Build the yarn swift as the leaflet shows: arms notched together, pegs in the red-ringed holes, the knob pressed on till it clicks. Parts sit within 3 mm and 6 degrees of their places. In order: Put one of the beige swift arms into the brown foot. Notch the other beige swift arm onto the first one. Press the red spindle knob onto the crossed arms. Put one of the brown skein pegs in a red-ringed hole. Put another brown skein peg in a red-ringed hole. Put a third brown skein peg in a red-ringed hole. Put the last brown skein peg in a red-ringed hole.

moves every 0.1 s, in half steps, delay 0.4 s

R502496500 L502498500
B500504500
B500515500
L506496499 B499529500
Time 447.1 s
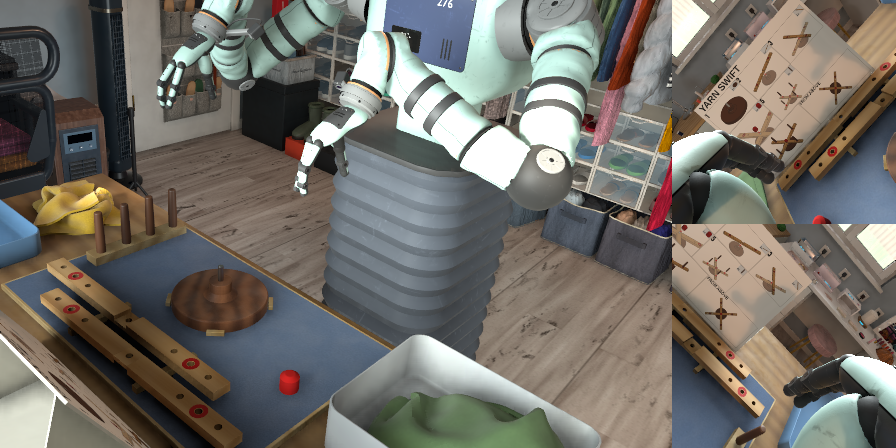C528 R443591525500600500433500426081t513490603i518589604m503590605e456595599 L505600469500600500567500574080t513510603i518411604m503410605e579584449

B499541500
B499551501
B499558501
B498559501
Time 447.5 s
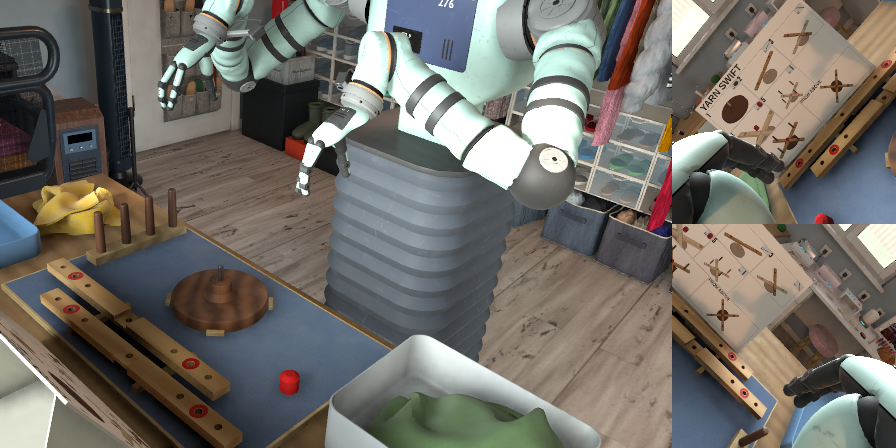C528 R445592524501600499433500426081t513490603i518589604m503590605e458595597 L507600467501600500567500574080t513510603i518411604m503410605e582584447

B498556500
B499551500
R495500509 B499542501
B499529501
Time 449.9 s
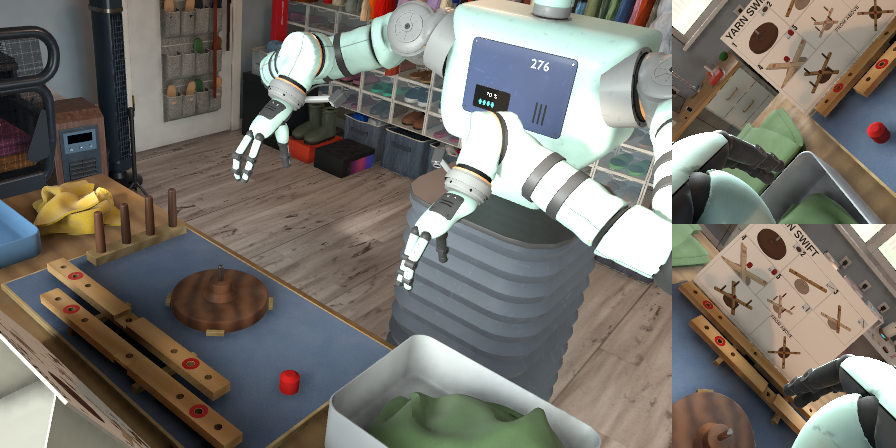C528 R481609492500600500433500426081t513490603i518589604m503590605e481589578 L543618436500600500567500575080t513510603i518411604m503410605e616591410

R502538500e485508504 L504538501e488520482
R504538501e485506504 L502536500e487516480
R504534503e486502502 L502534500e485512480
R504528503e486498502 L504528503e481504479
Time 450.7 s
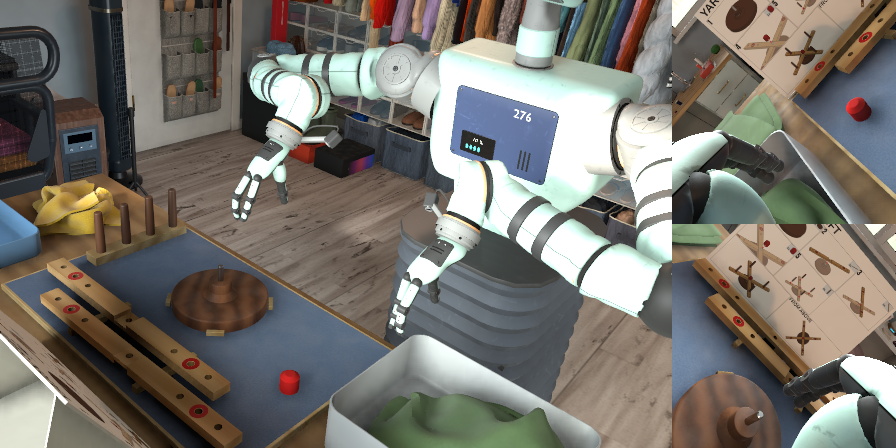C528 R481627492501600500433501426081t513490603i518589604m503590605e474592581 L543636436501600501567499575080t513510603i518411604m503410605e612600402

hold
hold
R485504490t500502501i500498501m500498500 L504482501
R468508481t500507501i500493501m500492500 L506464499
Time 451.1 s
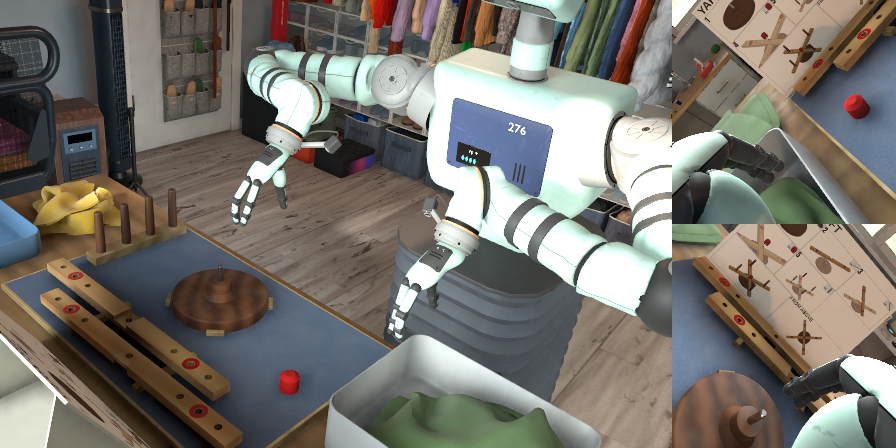C528 R481628492500600499433500426081t513490603i518589604m503590605e473589581 L543637436500600500567500575080t513510603i518411604m503410605e609597399

R451514473t500511501i500489501m500488500 L508450499
R436518465500498502500t500512500i500488500m500488500 L510440499
R425522459500498502500t500511500i500490500m500489500 L510446501500502502500
R419524456i500497500m500498500 L508460501
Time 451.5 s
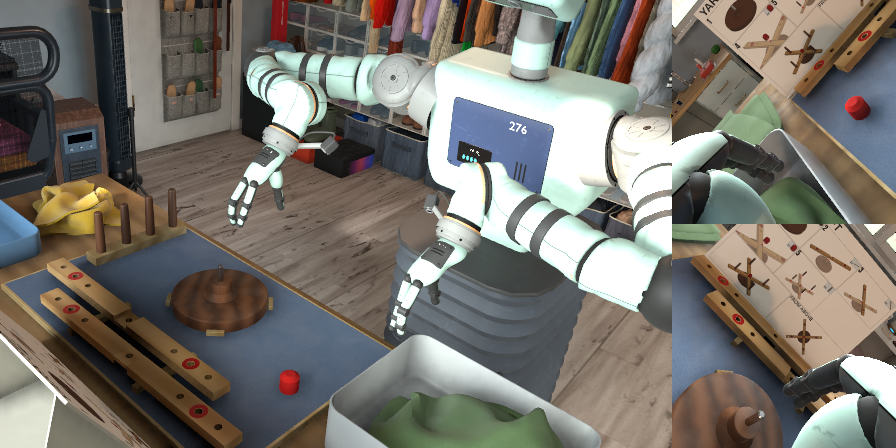C528 R479629491501600500433500426081t513491604i518588605m503589605e472589581 L543635436500600501567499575080t513510603i518411604m503410605e609596398

R418524454t500503500i500499500m500499500 L504476501
R418522454500498502500t500505500i500498500m500499500
R418524454t500513500i500492500m500495500
R418524454t500501500i500499500m500499500
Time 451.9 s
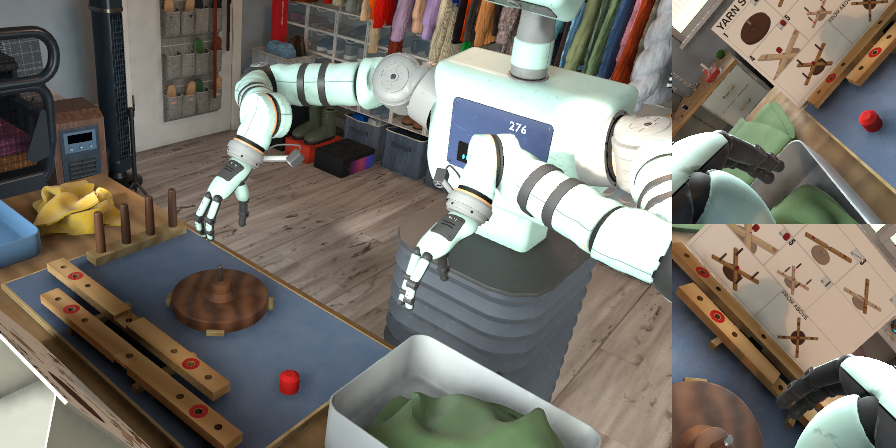C528 R464634483501600500434501425058t513504604i518574605m503575605e471596575 L545624436499600500567500574080t513510603i518411604m503410605e609585397

R420528454t500497500i500500499m500498500
R421534456499498504500i500502500 L504498501
R431542462
R444546470
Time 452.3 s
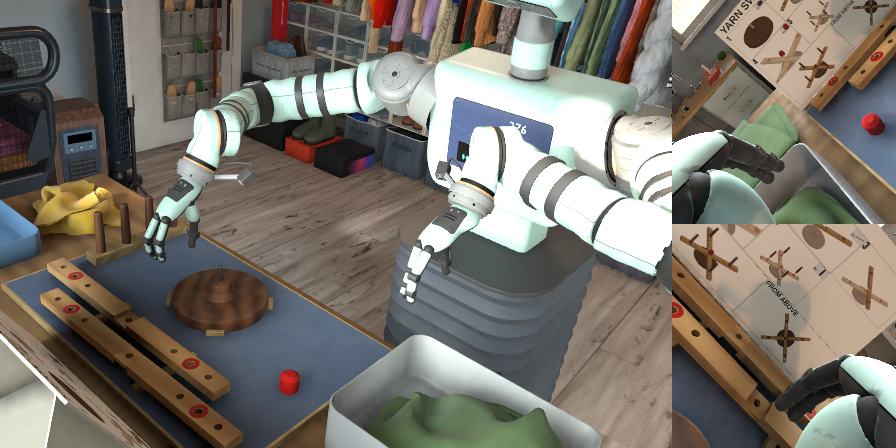C528 R445640472502600501435502424046t513512605i518570606m504572605e470603565 L545622436500600500567500574080t513510603i518411604m503410605e609583397

R466544481
R487536492
R498522498
hold
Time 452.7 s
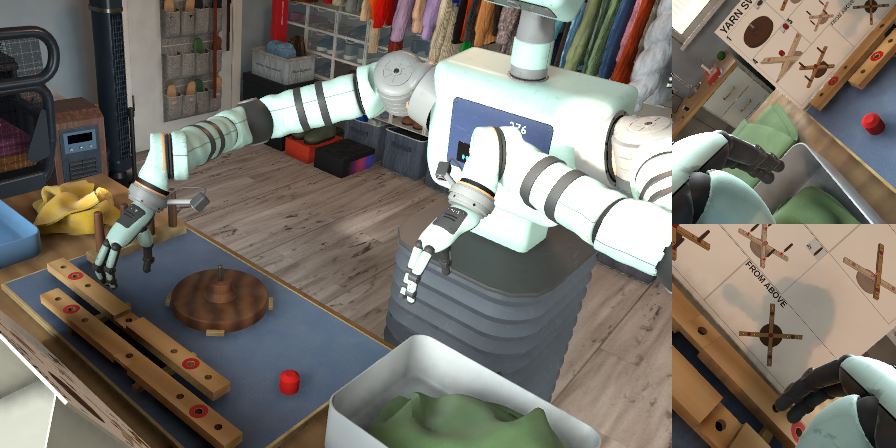C528 R429649463501600501436502424052t513507605i518572605m504572605e470608551 L545622436500600500567500574080t513510603i518411604m503410605e609583397

hold
R502496500
hold
L502498500
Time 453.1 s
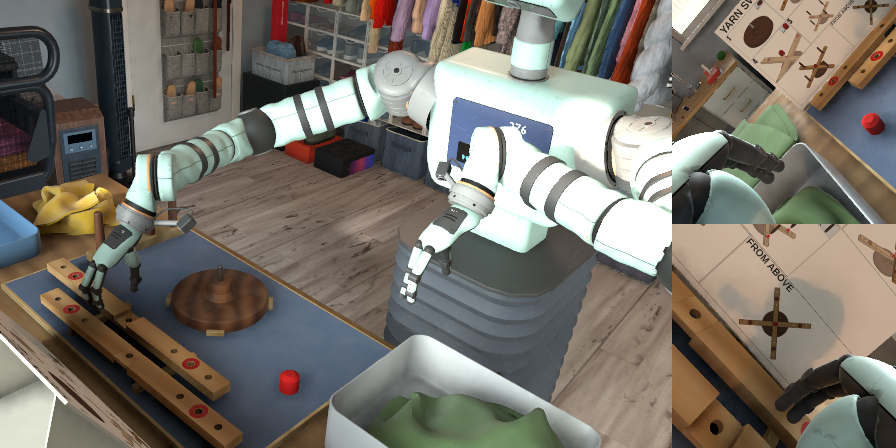C528 R425656461500600501435501424052t513507605i518571605m504572605e472611546 L545622436500600500567500574080t513510603i518411604m503410605e609583397

R504494501
R504492501 L504496501
hold
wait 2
R504512503t500505500i500496500m500495500
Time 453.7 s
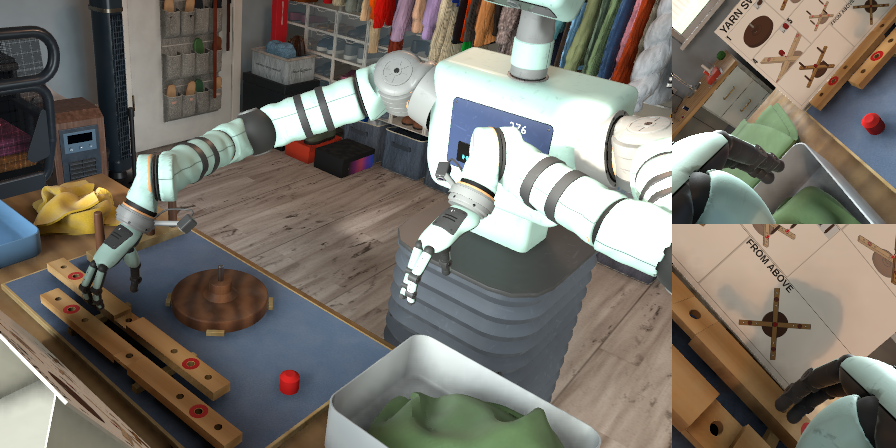C528 R425655461500600500435500424052t513507605i518571605m504572605e472611546 L545622436500600500567500574080t513510603i518411604m503410605e609583397

R504526503498500500500
R504526503t500505500i500495500m500495500
R502520502t500505500i500495500m500495500
R502514502t500504500i500495500m500495500
R502506500t500504500i500495500m500495500
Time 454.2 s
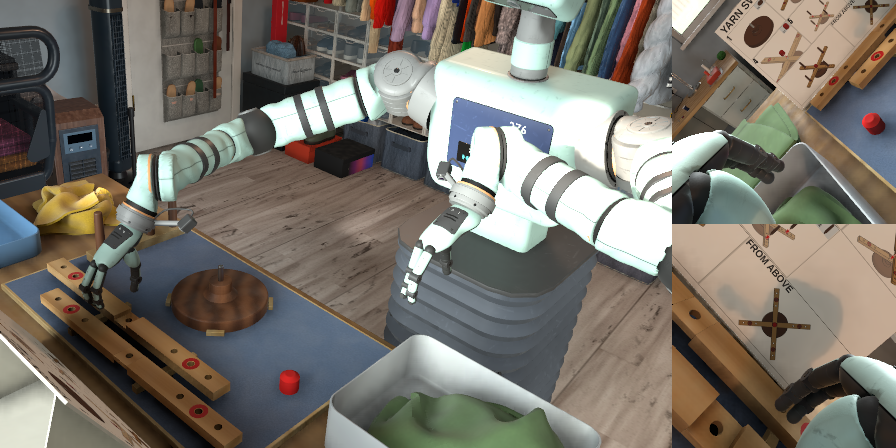C528 R426656461500600500435500424051t513507605i518571606m504571605e472612546 L545622436500600500567500574080t513510603i518411604m503410605e610582397

Rt500504500i500494500m500495500
Rt500504500i500494500m500495500
R504496501t500504500i500494500m500495500
Rt500504500i500499500m500495500
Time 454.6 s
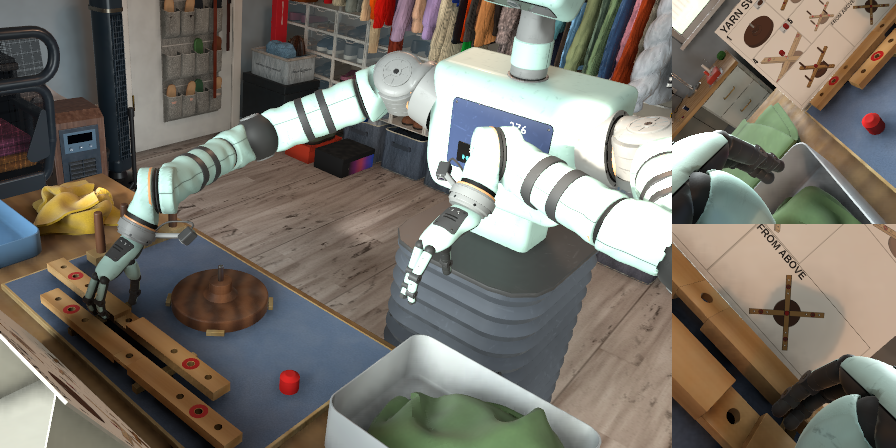C528 R425662461500600500435500424038t513513605i518565606m504564605e473614546 L545622436500600500567500574080t513510603i518411604m503410605e610582397

Rt500505499i500496499m500498499
Rt501514497i500491497m500496498
Rt502523493i499485495m500493497
Rt502524492i499484495m500492497
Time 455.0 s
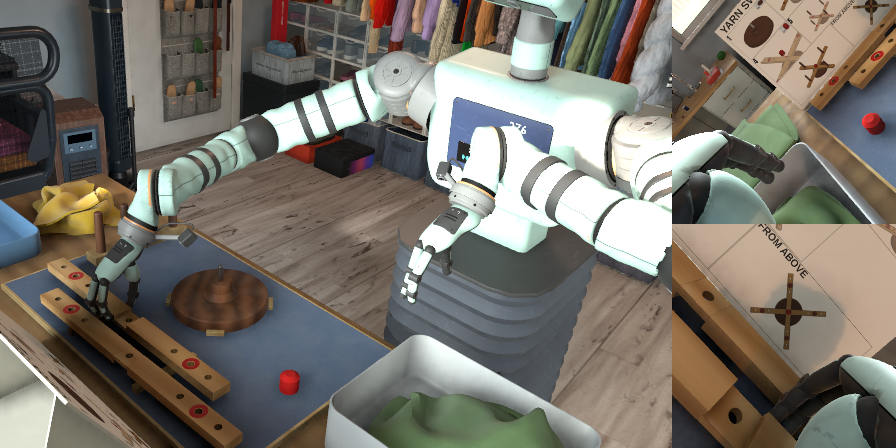C528 R425662461500600500435500424030t513517605i518559606m504559606e473614546 L545622436500600500567500574080t513510603i518411604m503410605e610582397

Rt502525492i499484495m500491497
Ri500483495
R502494500
R502484502493500493500
R500472502488500486500
R500456502492500489500
R504444503
R517436508
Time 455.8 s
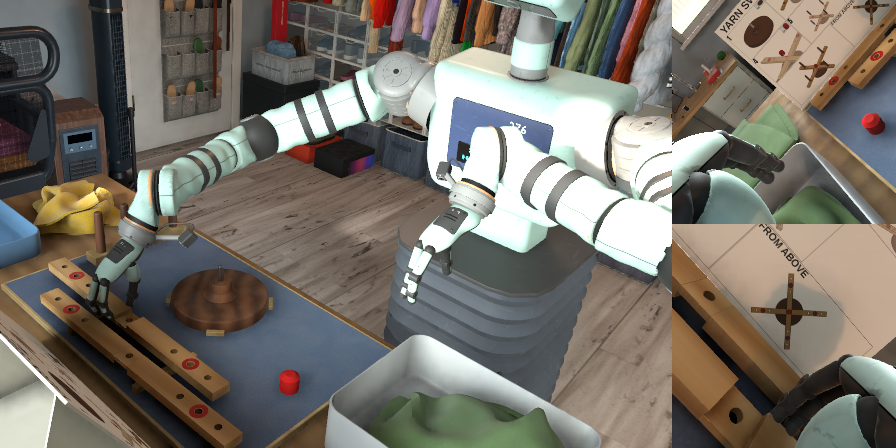C528 R426662461500600500435500424026t513519604i518557605m503558605e473614546 L545622436500600500567500574080t513510603i518411604m503410605e610582397

R528436514500496500500
R532454515500484500500
R532474517500474500500
R534484517500470500500
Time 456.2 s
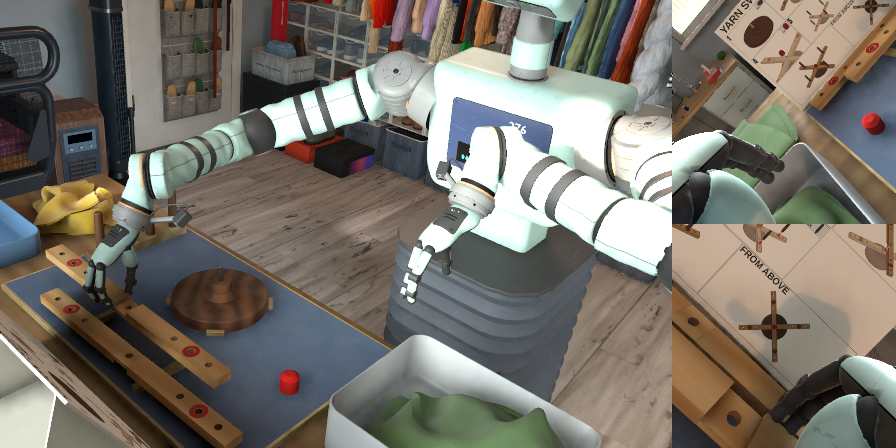C528 R426654461508600494435500424026t513519604i518557605m503558605e472611547 L545622436500600500567500574080t513510603i518411604m503410605e610582397

R538486519500468500500
R543488522500468500500
R545488523500468498500
R547488523500468498500
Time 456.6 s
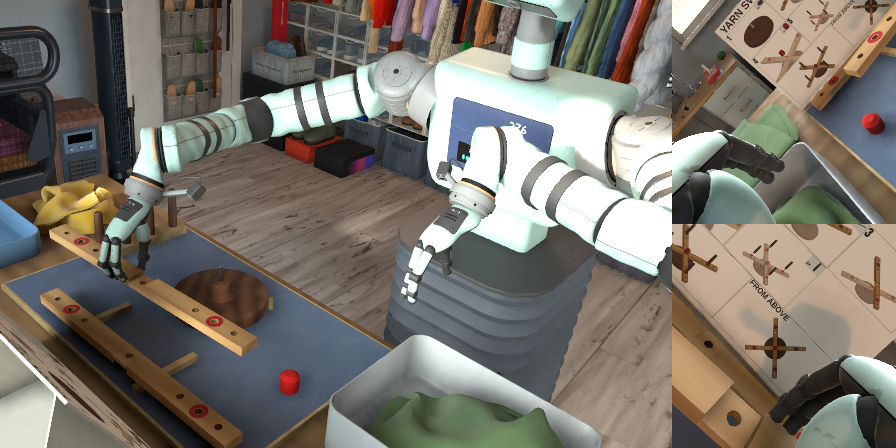C528 R432645464507600495444500417026t513519604i518557605m503558605e470608554 L545622436500600500567500574080t513510603i518411604m503410605e610582397

R547490525502468500500
R545490523502466500500
R542492520500468498500
R536494517500468498500
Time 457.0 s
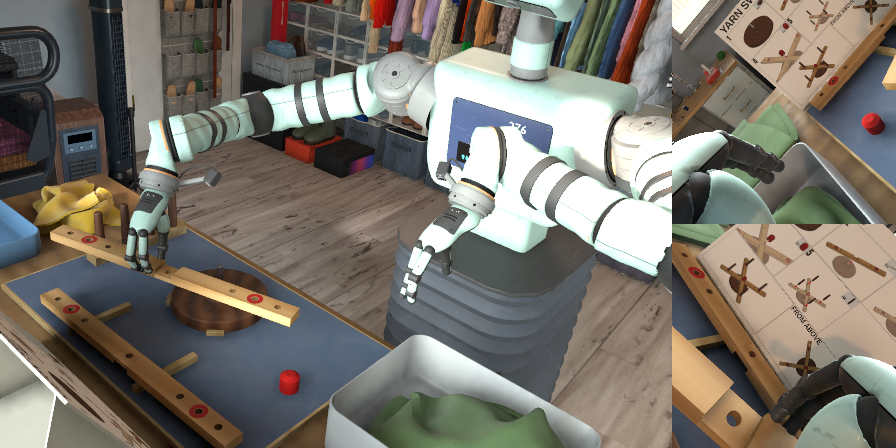C528 R440643469508600496465499406026t513519604i518557605m503558605e470607561 L545622436500600500567500574080t513510603i518411604m503410605e610583397

R532494517500470500500
R530496514500476500500
R530500514500484498500
R527504512500492498500
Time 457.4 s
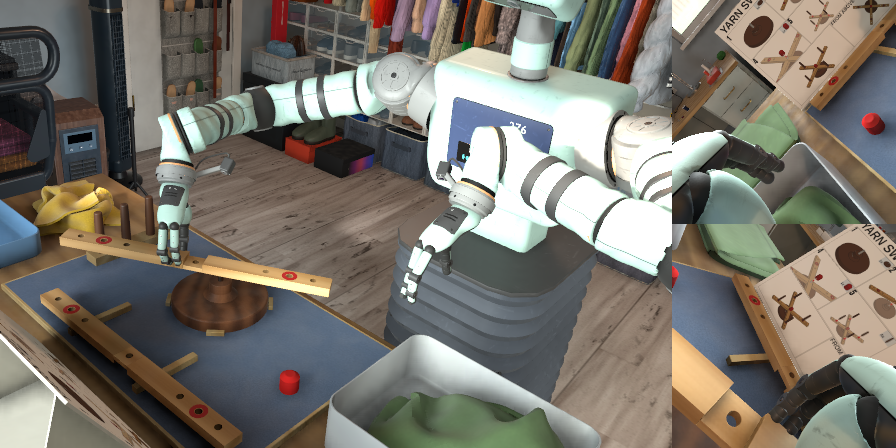C528 R449642474508600499488500401026t513519604i518557605m503558605e471605566 L545622436500600500567500574080t513510603i518411604m503410605e610583397

R519508509
R511506506
hold
hold
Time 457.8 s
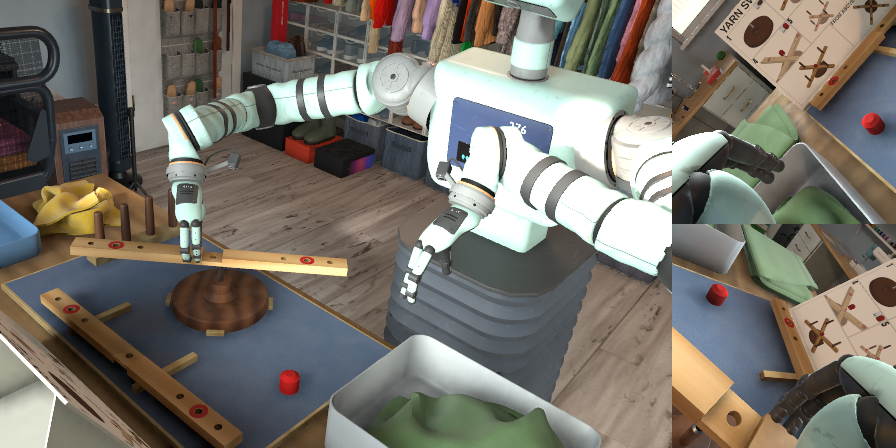C528 R455642477508600500505500400026t513519604i518557605m503558605e472605569 L545622436500600500567500574080t513510603i518411604m503410605e610583397

hold
R504498503
R504502503
R502502502
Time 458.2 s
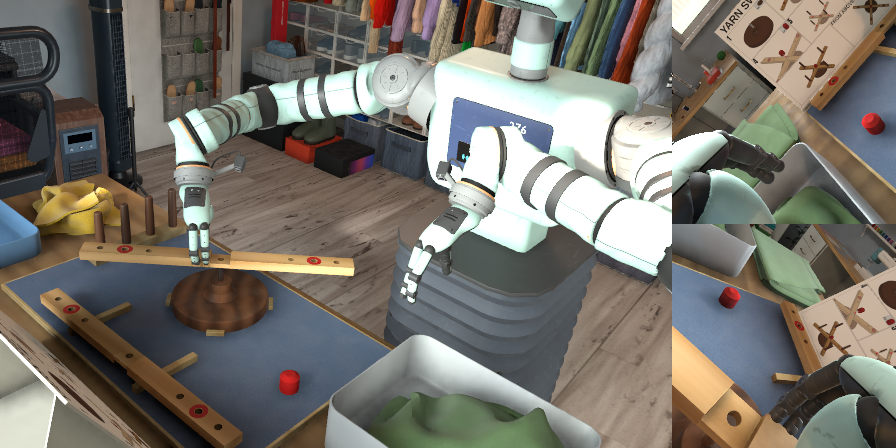C528 R458644479508600500507500400026t513519604i518557605m503558605e473606571 L545622436500600500567500574080t513510603i518411604m503410605e610583397

R502502500
R502504500
R502504500e503514494
R504502501
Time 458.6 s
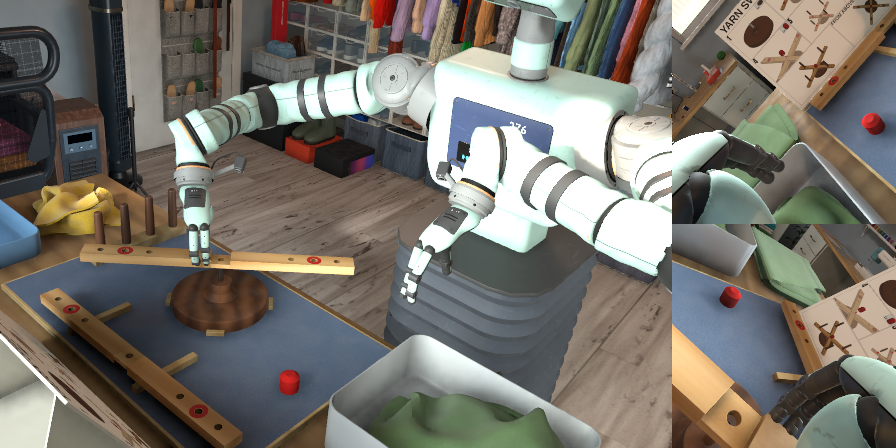C528 R458644479508600500507500400026t513519604i518557605m503558605e473606571 L545622436500600500567500574080t513510603i518411604m503410605e610583397

hold
hold
R502500500
R502506500
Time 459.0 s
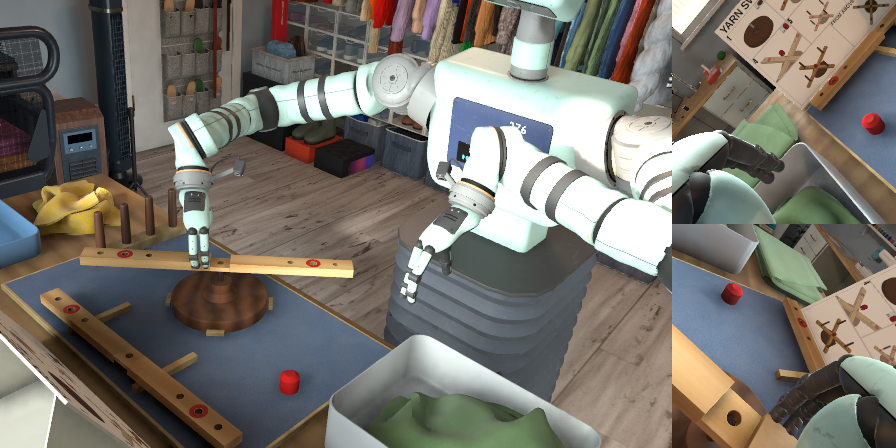C528 R457646479508600500507500400026t513519604i518557605m503558605e473608571 L545622436500600500567500574080t513510603i518411604m503410605e610583397

R502510500
R502512502
R504514503
R504512501
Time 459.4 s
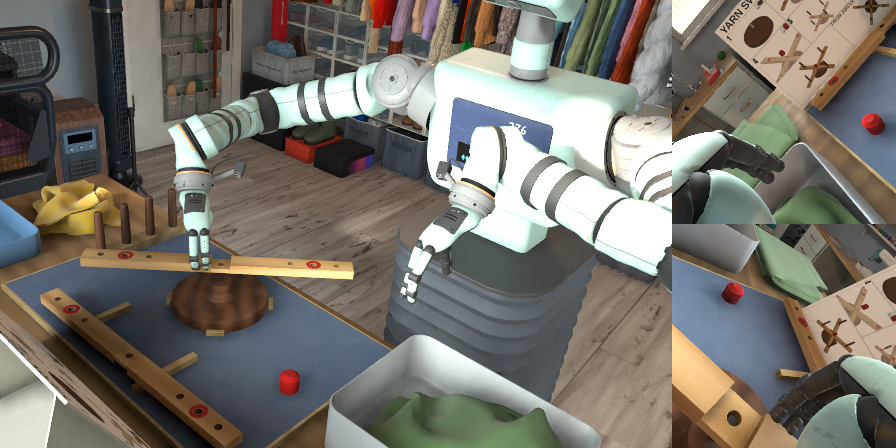C528 R458647479508600500507500400026t513519604i518557605m503558605e473609571 L545622436500600500567500574080t513510603i518411604m503410605e610583397

R504510501499500510500
R506506501499500518500
R506500501
R504498501499500504500
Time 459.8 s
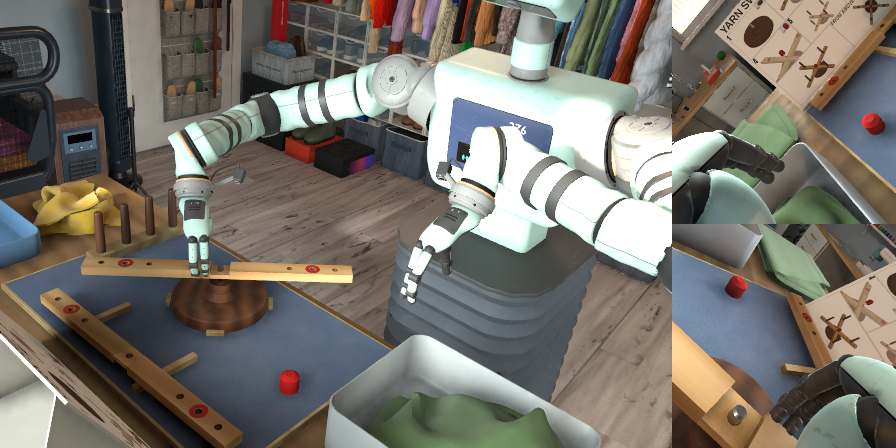C528 R457650479508600500507500400026t513519604i518557605m503558605e474611571 L545622436500600500567500574080t513510603i518411604m503410605e610583397

hold
R502496500
Rt502519495i499487496m501494498
Rt500506499i500496499m500498500
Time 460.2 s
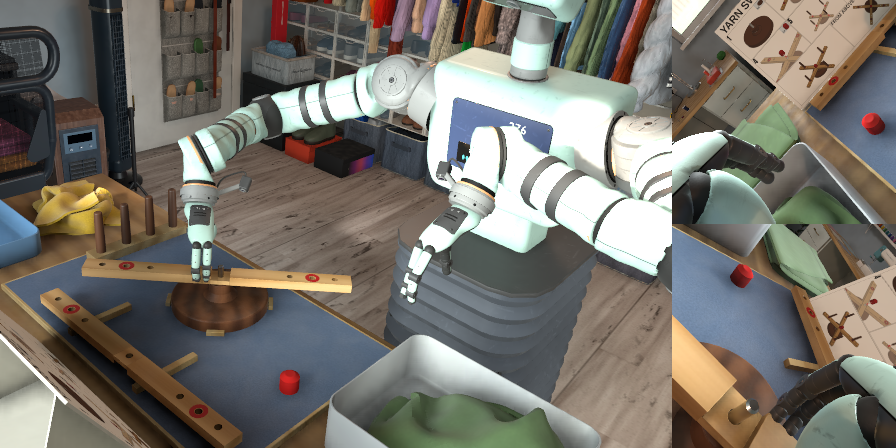C528 R458652479501600500507500400026t513519604i518557605m503558605e475612572 L545622436500600500567500574080t513510603i518411604m503410605e610583397

Rt500499500i500501500m500501500
Rt500499500i500501500
Rt500499500i500502500m500502500
Rt500498500i500502500m500502500
Rt500495500i500506500m500506500
Rt500490500i500511500m500511500
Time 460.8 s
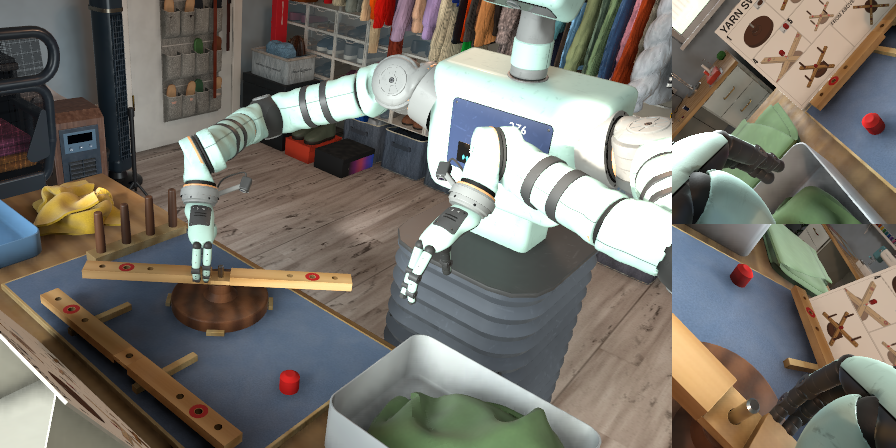C528 R458653479500600500507500400029t513517605i518558605m503559606e475612572 L545622436500600500567500574080t513510603i518411604m503410605e609583397

R502496500t500493500m500509500
hold
hold
R502478500t500499500m500501500
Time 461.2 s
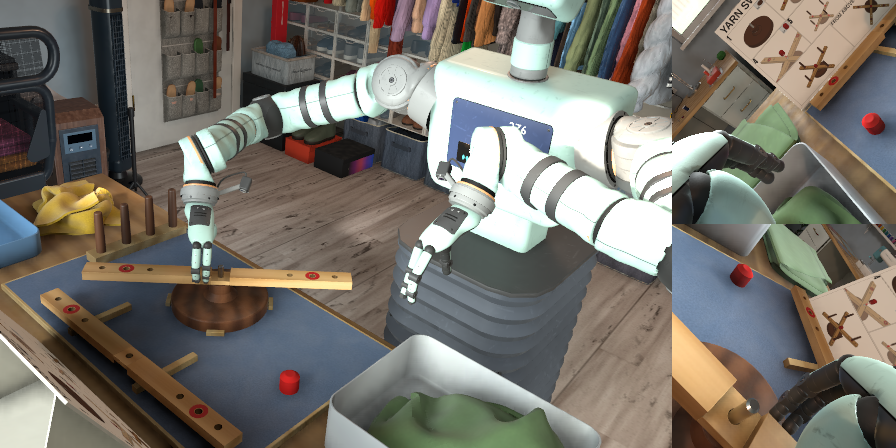C528 R458652479500600500507500400034t513515605i518561606m503561605e475612572 L545622436500600500567500574080t513510603i518411604m503410605e610583397

R501460496i500501500m500501500
R493458481500502500500
R481466465500508500500m500501500
R476482458500520500500
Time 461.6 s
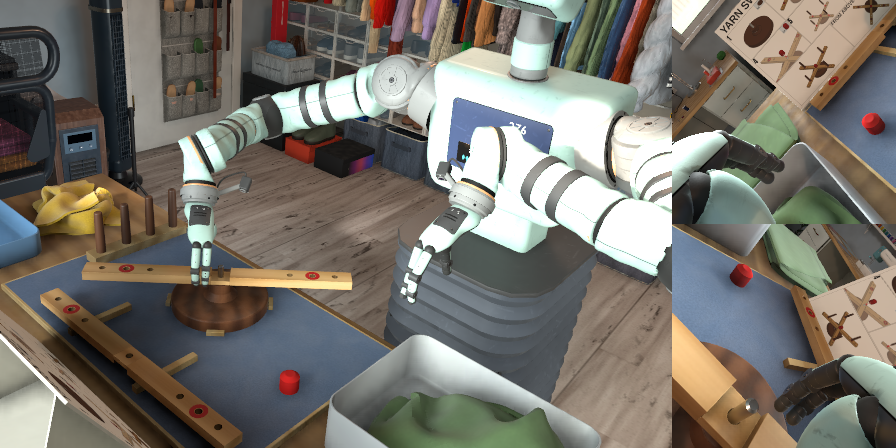C528 R458652479500600500507500400050t513508605i518570606m503570605e475612572 L545622436500600500567500574080t513510603i518411604m503410605e610583397

R474496456500530502500
R472502454500534502500
R469506447500534502500
R466508443500534502500
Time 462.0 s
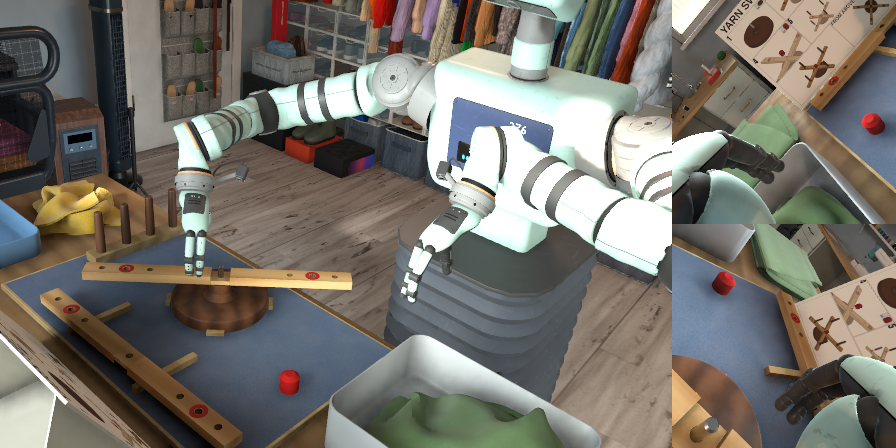C528 R455645475500600500504500400051t512507605i518571606m503571605e473608568 L545622436500600500567500574080t513510603i518411604m503410605e610583397

R464510440500534502500
R464510440500536502500
R466510443500536502500
R469510447499534504500
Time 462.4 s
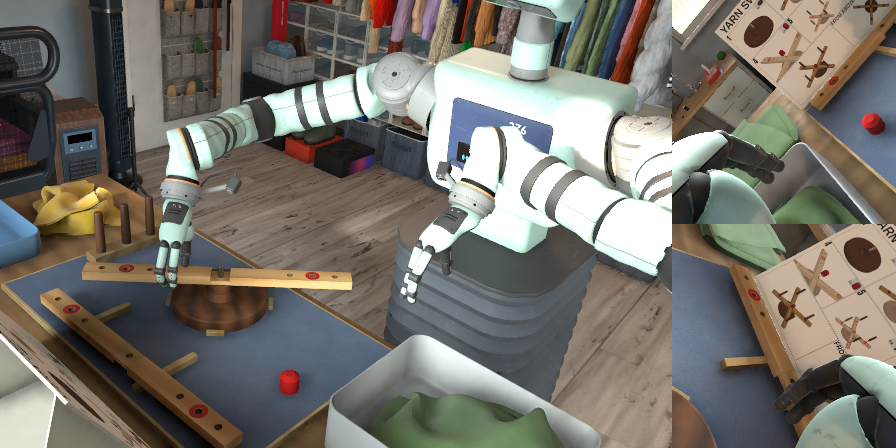C528 R448646464501600500481500402052t513507605i518571606m503571605e471610557 L545622436500600500567500574080t513510603i518411604m503410605e609583397

R473510452499534504500
R476512456500530502500
R477514460498524502500
R480518469497514504500
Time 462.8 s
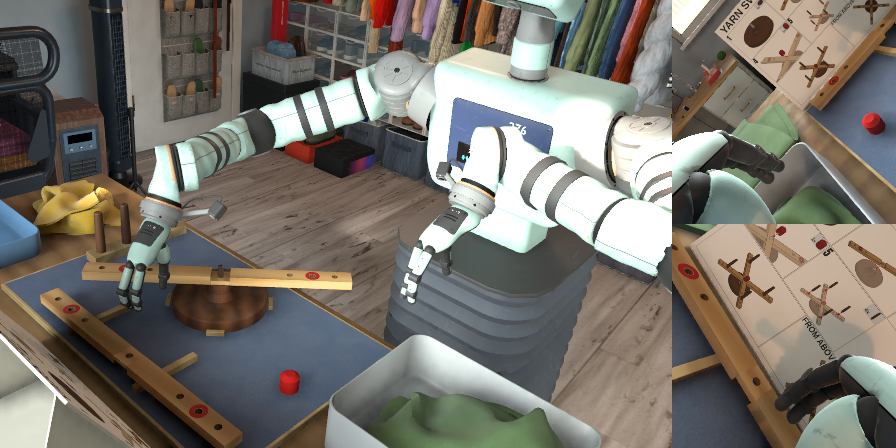C528 R440649451501600501456501410052t513507605i518571606m503571605e472611542 L545622436500600500567500574080t513510603i518411604m503410605e609582397

R487522478
R493514489
hold
hold
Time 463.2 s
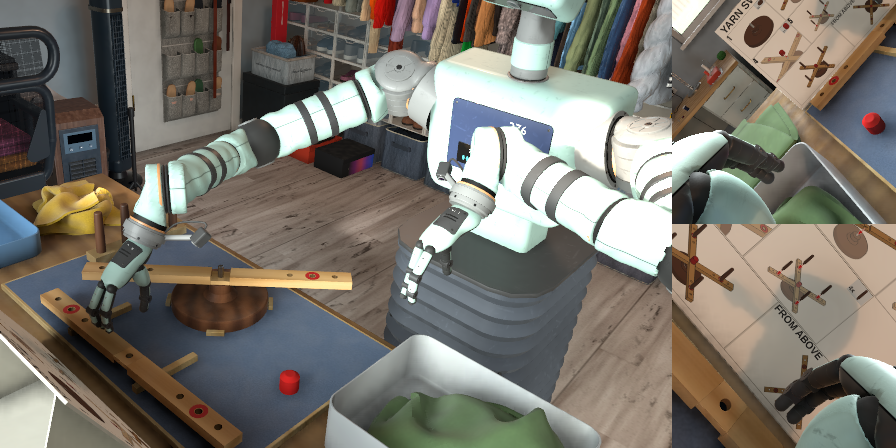C528 R434652441501600501438501422052t513507605i518571606m503571605e474611529 L545622436500600500567500574080t513510603i518411604m503410605e609582397

hold
hold
R504514501t500502500i500498500m500497500
R504530501500500498500t500505500i500496500m500495500
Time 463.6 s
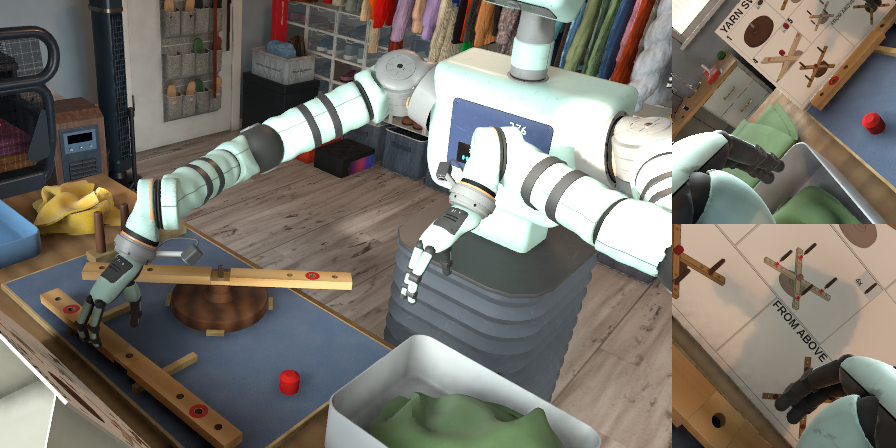C528 R432655438500600500436500423052t513507605i518571606m503571605e476611524 L545622436500600500567500574080t513510603i518411604m503410605e609582397

R502528500m500495500
R502520500t500504500i500496500m500495500
R504514503t500504500i500495500m500495500
R504508503t500504500i500495500m500495500
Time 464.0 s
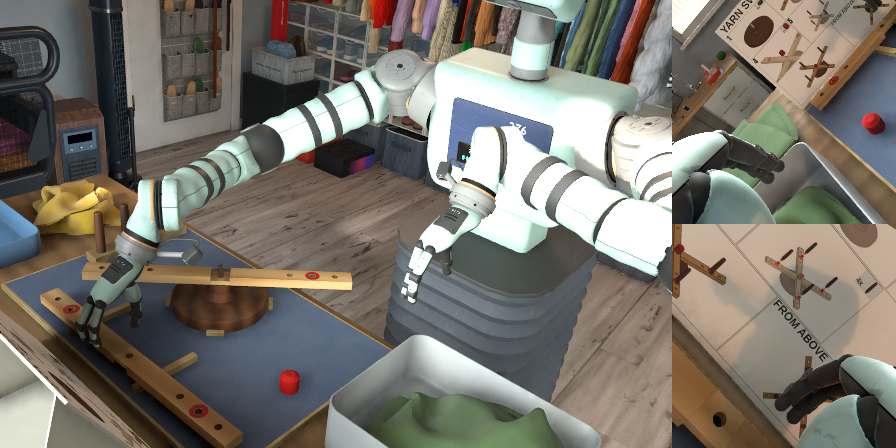C528 R432657438500600500436500423051t513507605i518571606m503571605e476612524 L545622436500600500567500574080t513510603i518411604m503410605e610582397

Rt500504500i500495500m500495500
Rt500504500i500494500m500495500
Rt500504500i500494500m500495500
Rt500505500i500494500m500497500
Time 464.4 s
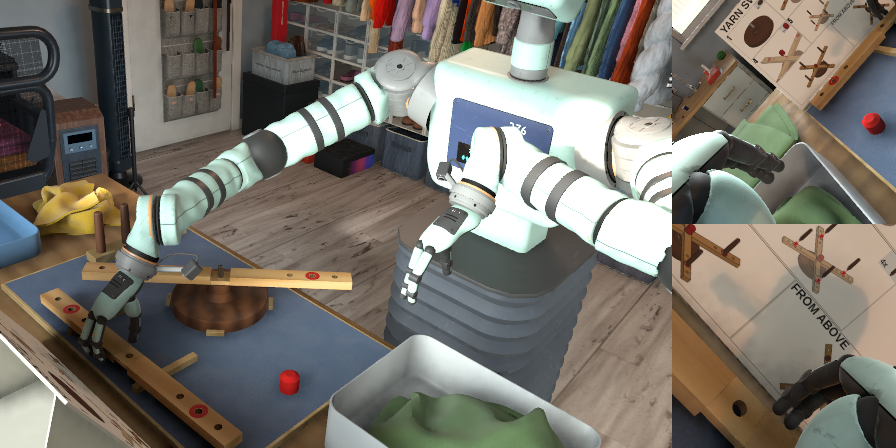C528 R432663437501600500436501423041t513512605i518566606m503565605e478614523 L545622436500600500567500574080t513510603i518411604m503410605e609582397

Rt500500499i500494500m500500499
Rt500509498i500494498m500497498
Rt501518496i499489497m500494498
Rt502526492i499485494m500491497
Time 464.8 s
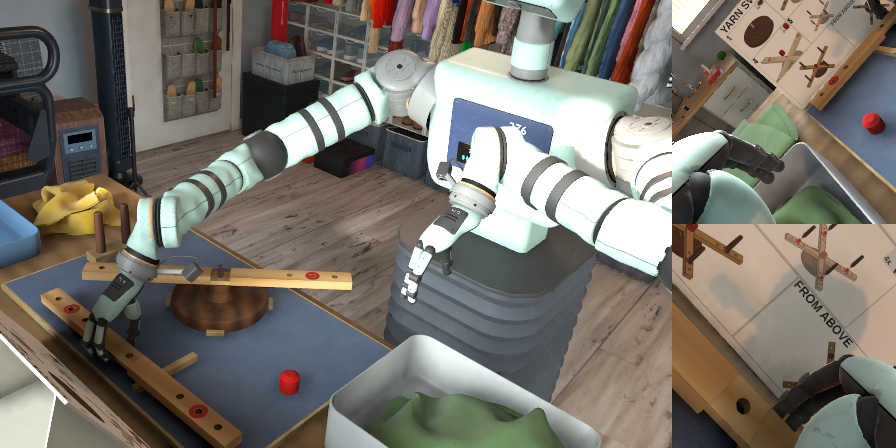C528 R432663438501600500436501423032t513516605i518560606m503560606e478614523 L545622436500600500567500574080t513510603i518411604m503410605e609582397

Ri499485495m500492498
Rt502525493i500484495m501491498
hold
hold
R502484502493502493500
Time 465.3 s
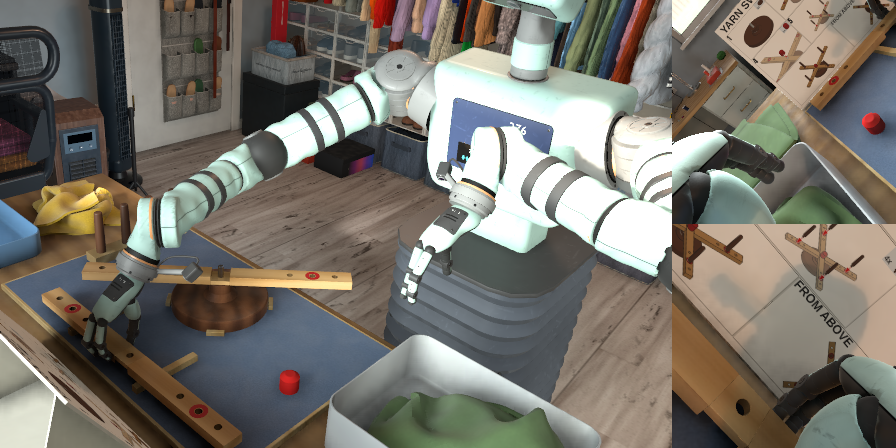C528 R432663438501600500436501423026t513518604i517557605m503558605e478614523 L545622436500600500567500574080t513510603i518411604m503410605e609582397

R502470502486502486500
R502454502490500488500
R503440505
R512430518
R523430534500502500500
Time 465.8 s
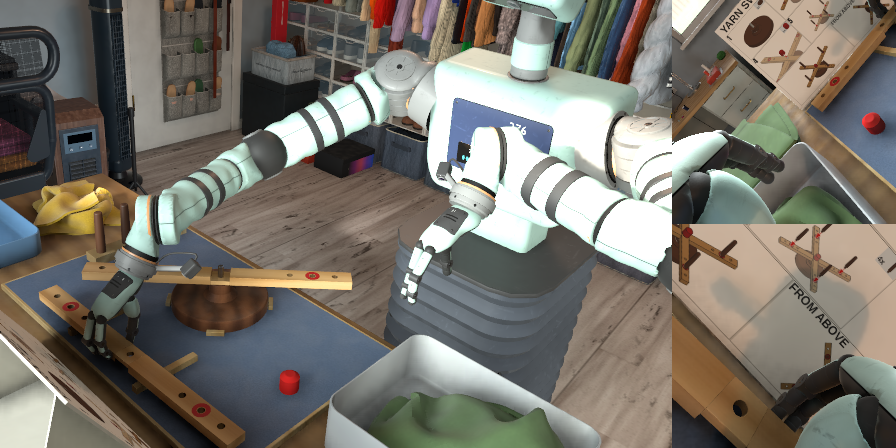C528 R432662437504600497435500424026t512518605i519557605m504558605e478614523 L545622436500600500567500574080t513510603i518411604m503410605e609582397

R530448543500512500500t503525492m500491497
R534472547500524498500
R537486552500532498500
R538490556502534500500
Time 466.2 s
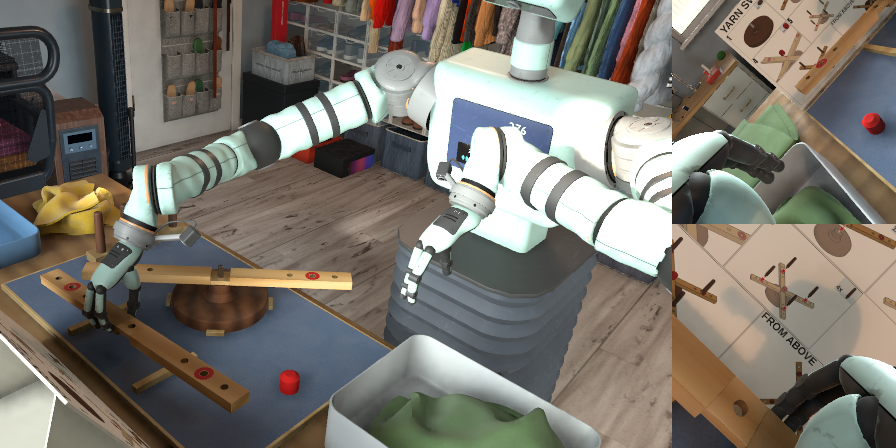C528 R434649440507600494435500424026t512518605i519557605m504558605e475611528 L545622436500600501567500574080t513510603i518411604m503410605e609582397

R544492563502534500500
R549494570502534500500
R550494572502534498500
R548494572502534498500
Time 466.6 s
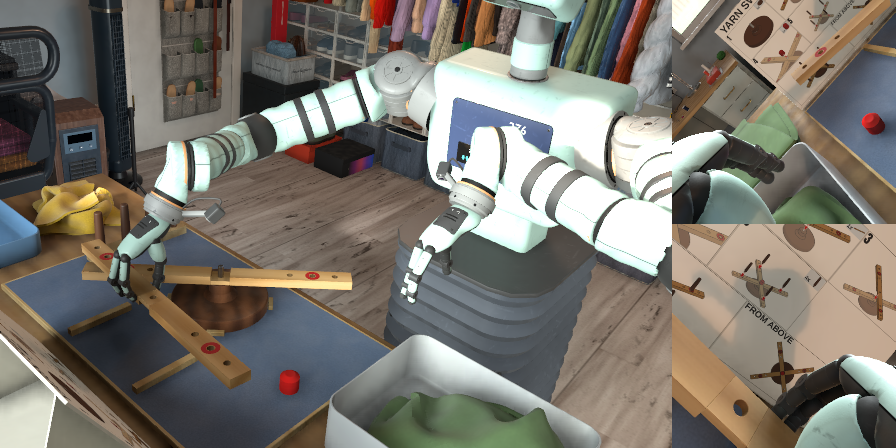C528 R441644451506600493422500437026t513518604i519557605m504558605e472612540 L545622436500600500567500574080t513510603i518411604m503410605e610582397

R545496567502534500500
R544498561502534500500
R539500554504534499500
R534500547504532499500
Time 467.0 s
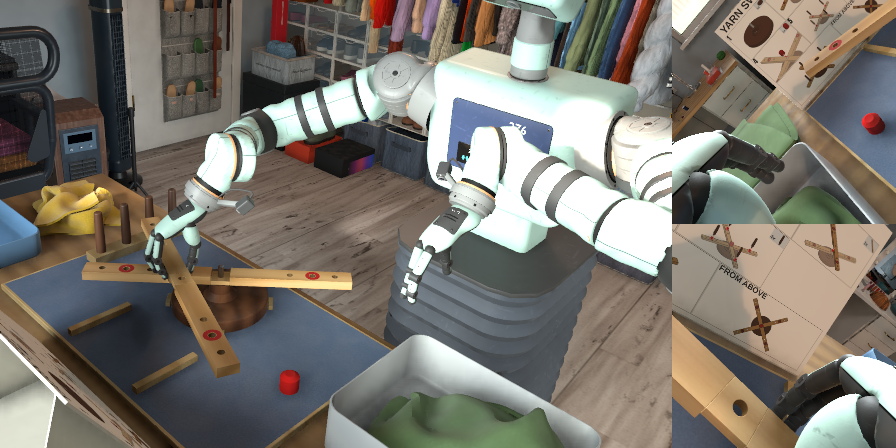C528 R450643466504600492409500459026t513518605i519557605m504558605e472613552 L545622436500600500567500574080t513510603i518411604m503410605e610583397

R532502545502524500500t504525492m499490496
R530504543502514500500
R523508534
R517512525500504498500
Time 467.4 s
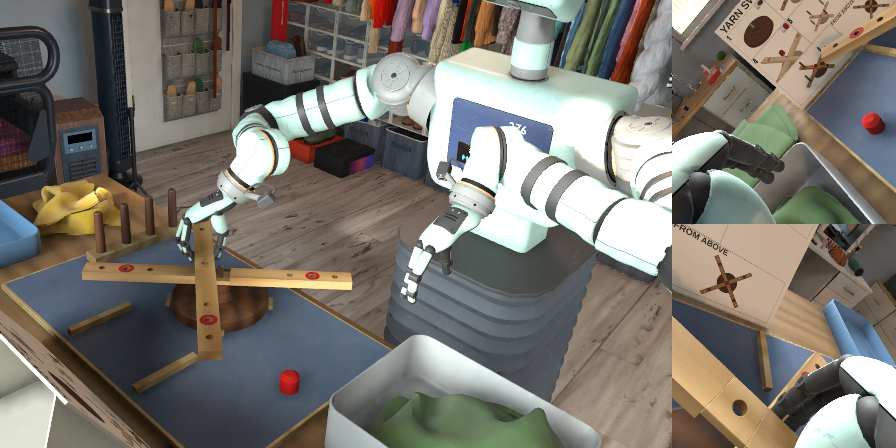C528 R458644479501600493401500483026t513518605i519557605m504558605e473614559 L545622436500600500567500574080t513510603i518411604m503410605e610583397

R510508512m501492497
R506500503
hold
hold
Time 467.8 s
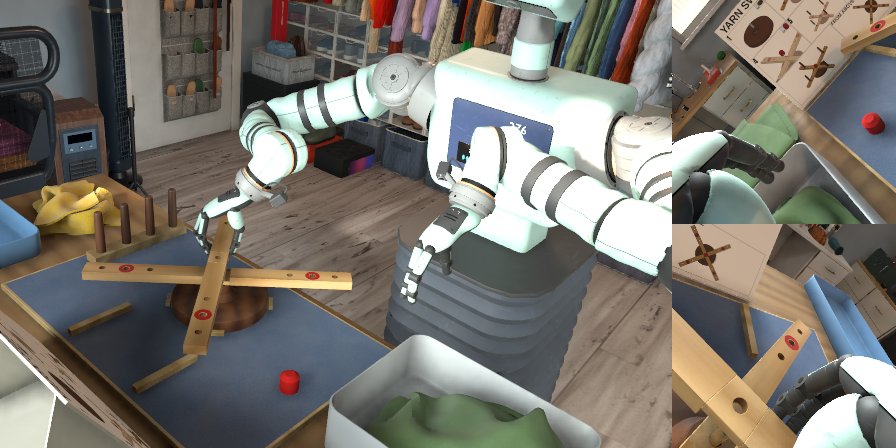C528 R463646487500600493400500492026t515518605i518557605m503557605e474613564 L545622436500600500567500574080t513510603i518411604m503410605e610583397

R502496502502496500500
R500498502502494500500t501525492
R500500502502492500500
R500500502502492500500
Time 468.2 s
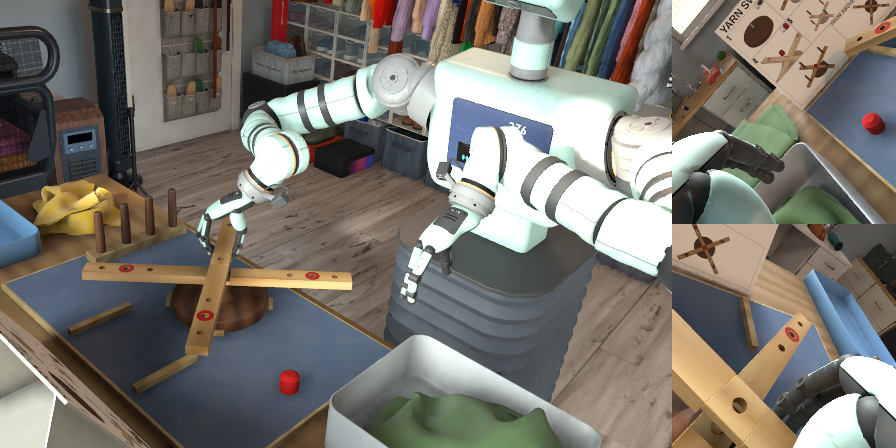C528 R464647488501600493400501493026t515518605i518557605m504557605e474614566 L545622436500600500567500574080t513510603i518411604m503410605e610583397

hold
hold
hold
hold
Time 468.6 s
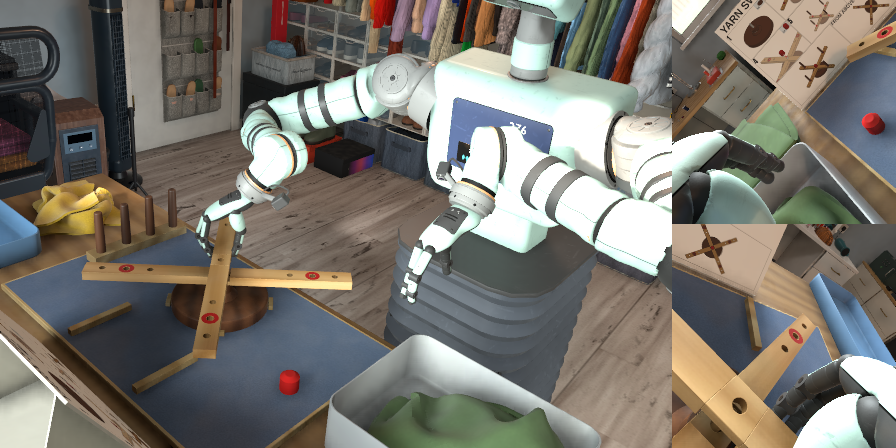C528 R464647488501600495401501488026t514518605i518557605m504557605e474613566 L545622436500600500567500574080t513510603i518411604m503410605e609583397

hold
R504498501
R504500501t500525492
R502502500
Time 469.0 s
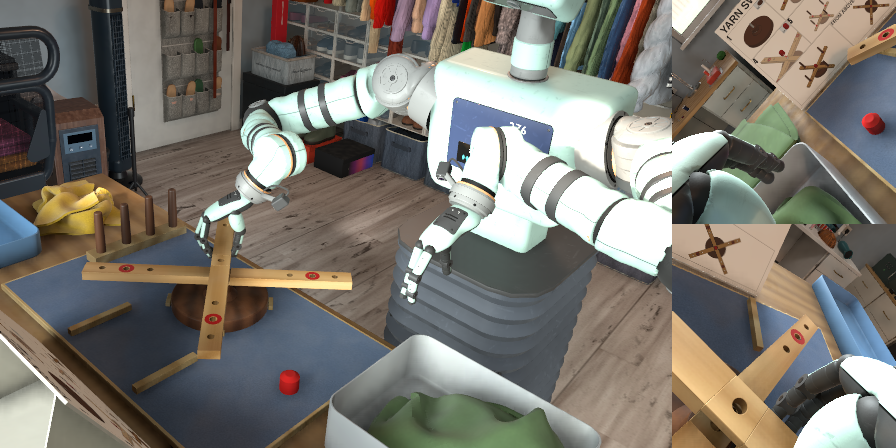C528 R464647488501600495401501487026t514518605i518557605m504557605e474613567 L545622436500600500567500574080t513510603i518411604m503410605e610583397

R502504502
hold
hold
R502496500
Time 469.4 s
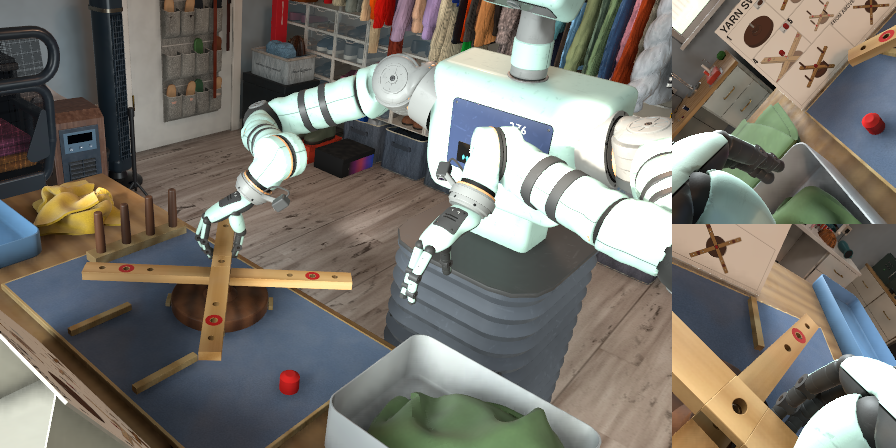C528 R464648488501600495401501487026t514518605i518557605m504557605e475614567 L545622436500600500567500574080t513510603i518411604m503410605e610583397

hold
hold
hold
R500496498
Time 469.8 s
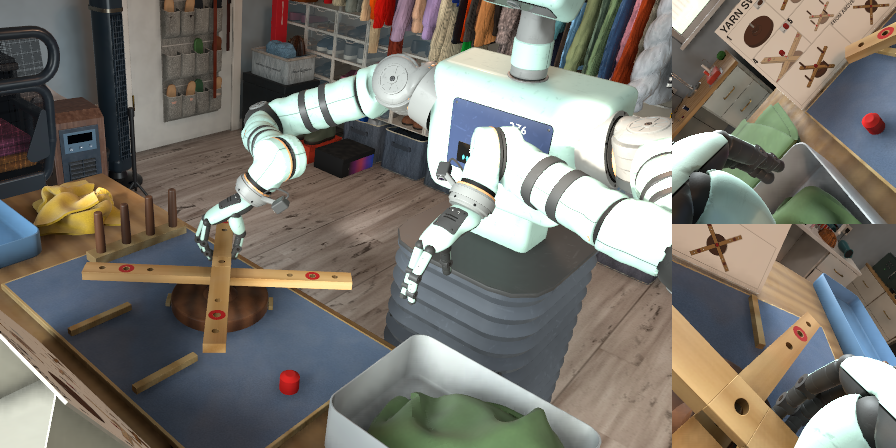C528 R464649488501600495401501487026t513518605i518557605m504557605e475614567 L545622436500600500567500574080t513510603i518411604m503410605e610583397

hold
hold
hold
R506500501504514501500
R506502501508524501500
